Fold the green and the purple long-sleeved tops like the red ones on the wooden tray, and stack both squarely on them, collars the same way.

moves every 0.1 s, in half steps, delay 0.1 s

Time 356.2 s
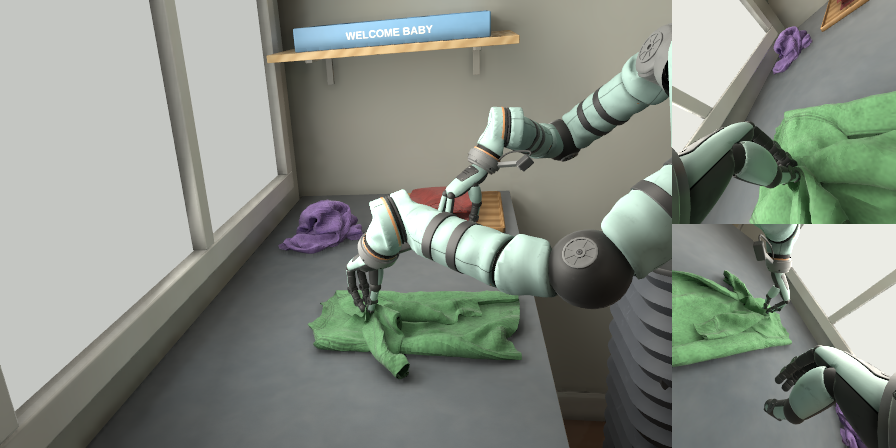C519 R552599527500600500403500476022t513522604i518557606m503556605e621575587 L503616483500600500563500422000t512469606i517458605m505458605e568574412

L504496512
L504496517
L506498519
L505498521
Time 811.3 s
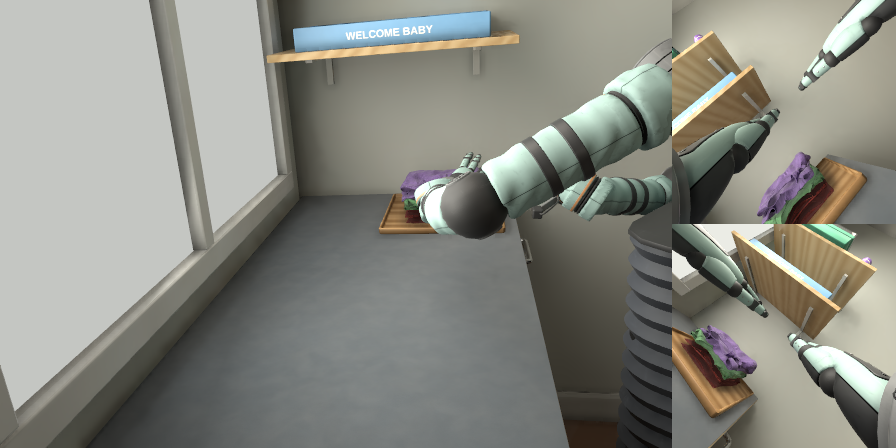C519 R597594554491567574492426566025t547587563i522621581m504629586e666594543 L565595560531567568472574440024t547412562i523379581m504372586e542564450

B462500500
B474500500
B487500500
hold
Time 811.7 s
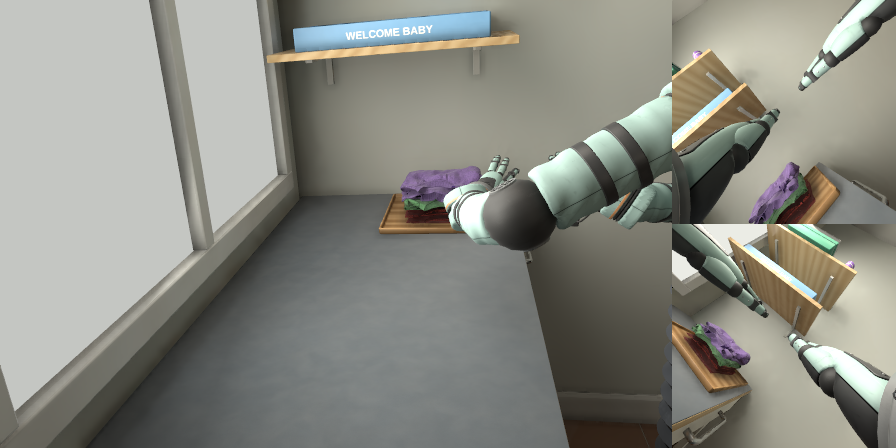C519 R606594542490567574492426566025t547587563i522621581m504629586e677594530 L575595548531567568471575440024t547412562i523379581m504372586e553564437

hold
hold
hold
hold
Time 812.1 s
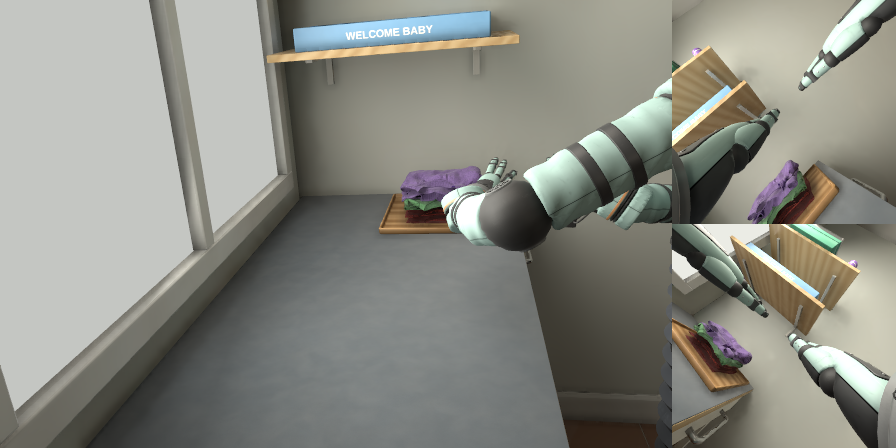C519 R605595543491567573491426567025t547587563i522621581m504629586e677594530 L574596549531567567472574439024t547412562i523379581m504372586e554564436

hold
hold
R501498503
hold
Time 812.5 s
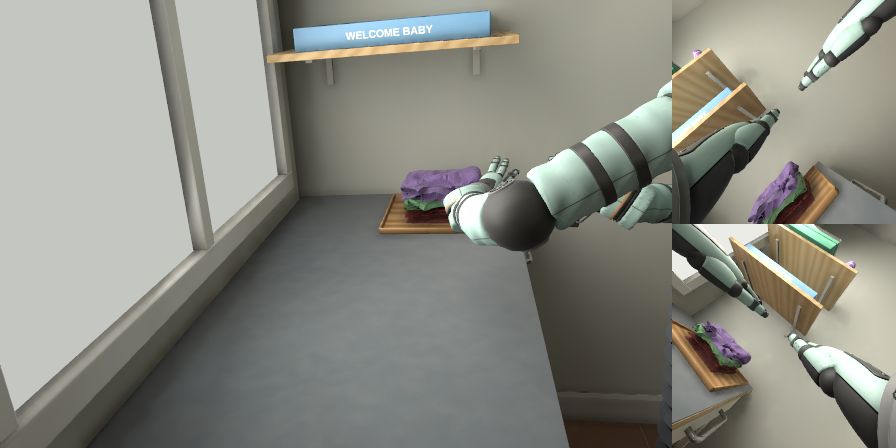C519 R606595542491567574492426567025t547587563i522621581m504629586e678594529 L574595548531567568472574439024t547412562i523379581m504372586e554564436

hold
Lt504503502i500502502
Lt517519512i498509510m500506506
Lt517543527i497518516m500519514
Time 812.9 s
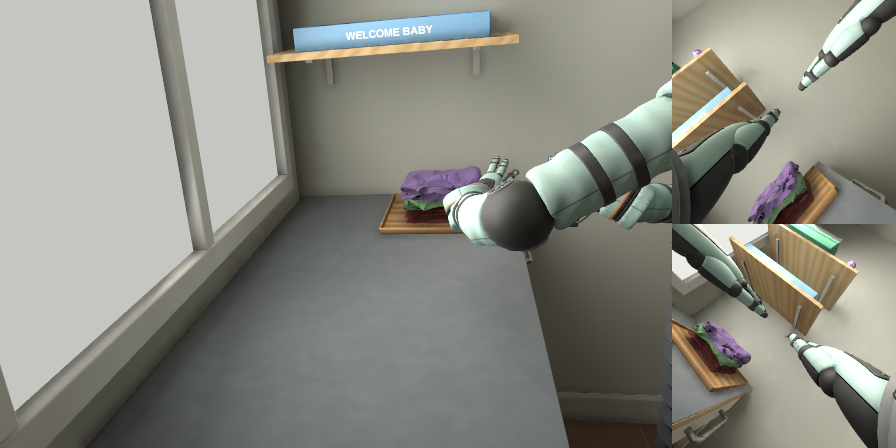C519 R606595542491567574492426567025t547587563i522621581m504629586e678594529 L574595548531567568472574440025t549414563i522380583m504372586e554564436

Lt497566538i496526519m500528517
Lt460578532m500528513
Lt454560518i498515507m500522506
Lt462537503i499508503
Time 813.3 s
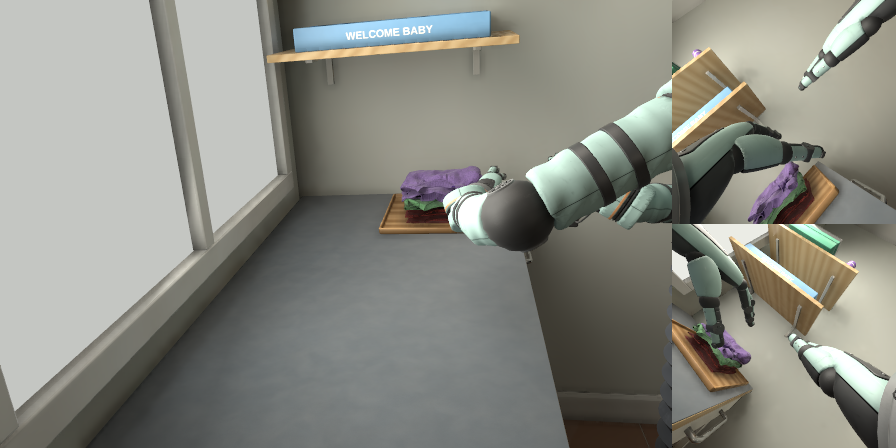C519 R606595542491567574492426567025t547587563i522621581m504629586e678594529 L574596548531567568472574439069t542485604i518405602m504401604e554564436

Lt480517497
Lt492508498
Lt496503499
hold
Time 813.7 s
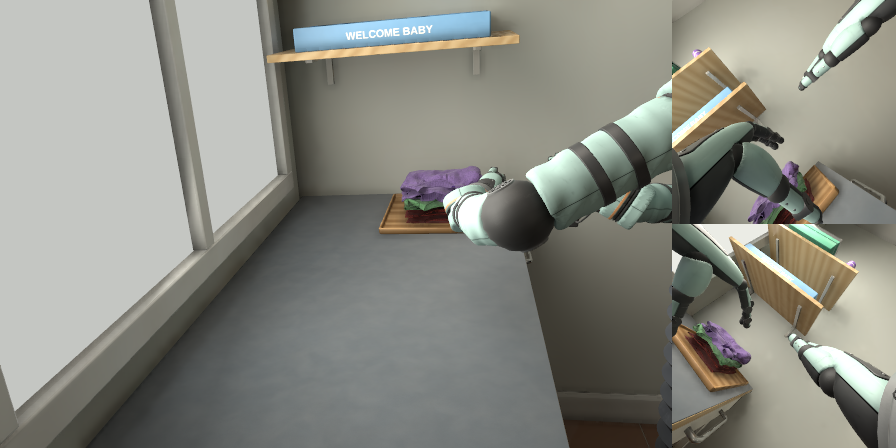C519 R606595542491567574492426567025t547587563i522621581m504629586e678594529 L574596548531567568472574439081t514510603i518411604m504410605e554564436

hold
Rt508494503i500496504m500498502
Rt519473517i498487513m500489509
Rt512447532i497477518m499479515
Rt484427539i496477517m499470516
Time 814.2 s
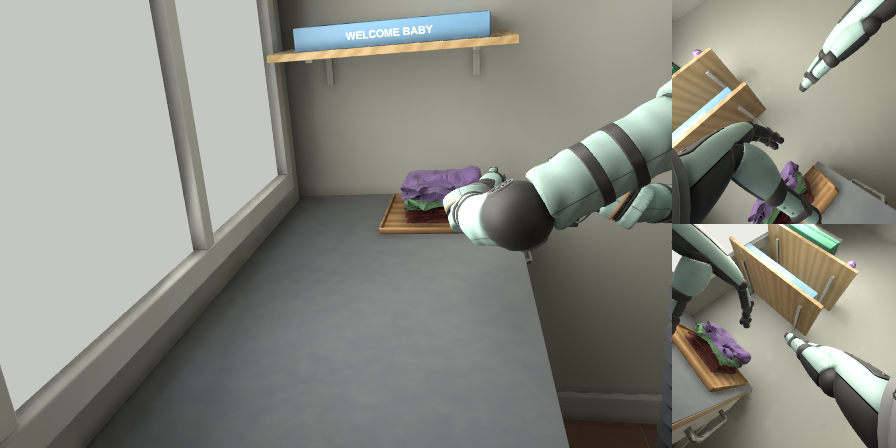C519 R606595542491567574492426567027t555581566i522616586m504626589e678594529 L574596548531567568472574439081t513510603i518411604m504410605e554564436

Rt451425527i497481511m500471511
Rt453449512i498489505m500481505
Rt469471500i500494503
Ri500497501
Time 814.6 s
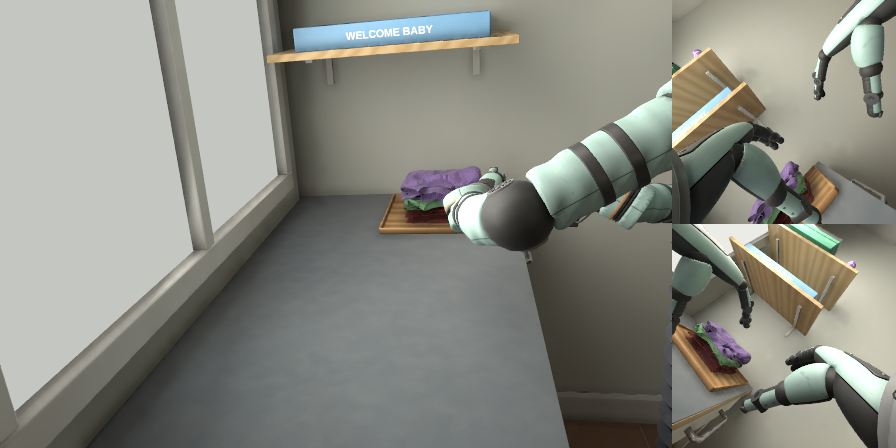C519 R606595542491567574492426567078t526501606i518592603m503592605e678594529 L574596548531567568472574439081t513510603i518411604m504410605e554564436

Rt495495498
hold
hold
hold
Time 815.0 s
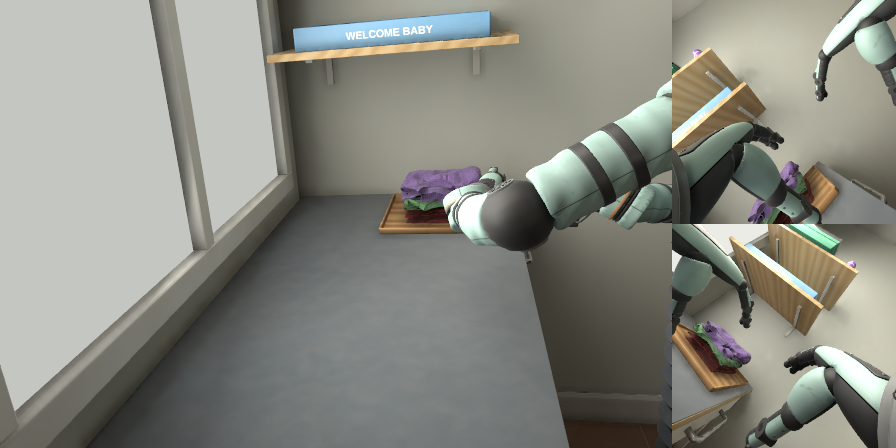C519 R606595542491567574492426567081t513490603i518589604m503590605e678594529 L574596548531567568472574439081t513510603i518411604m504410605e554564436

hold
hold
hold
hold
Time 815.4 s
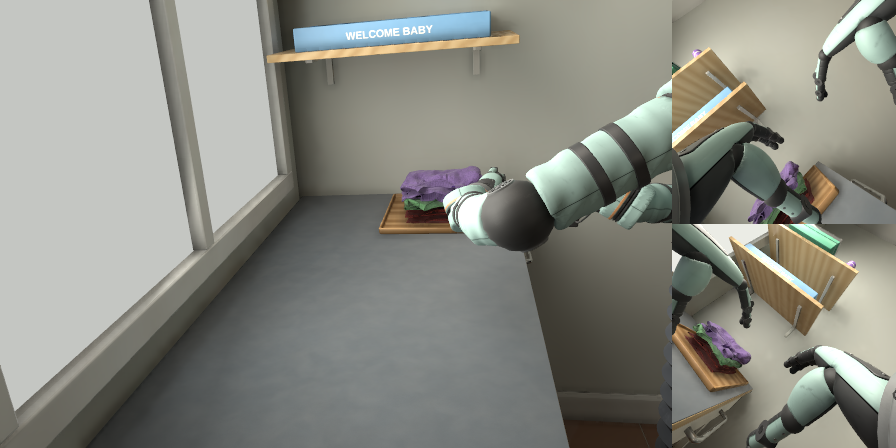C519 R606595542491567574492426567081t513490603i518589604m503590605e678594529 L574596548531567568472574439081t513510603i518411604m504410605e554564436

hold
hold
hold
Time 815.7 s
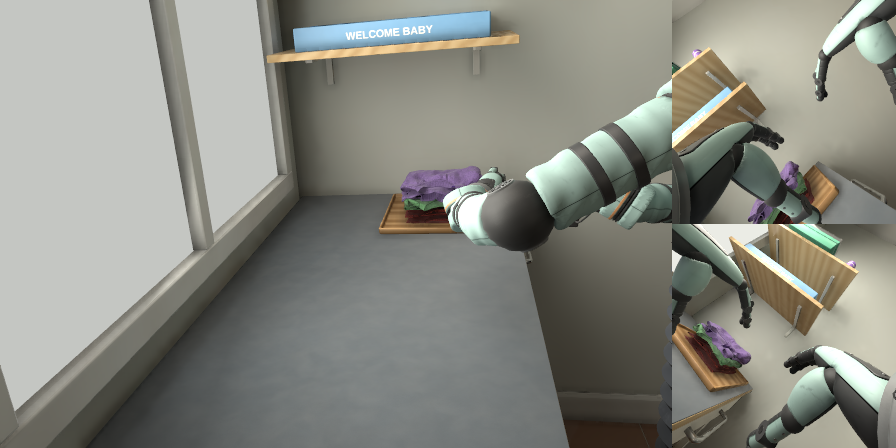C519 R606595542491567574492426567081t513490603i518589604m503590605e678594529 L574596548531567568472574439081t513510603i518411604m504410605e554564436

hold
hold
hold
hold
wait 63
done
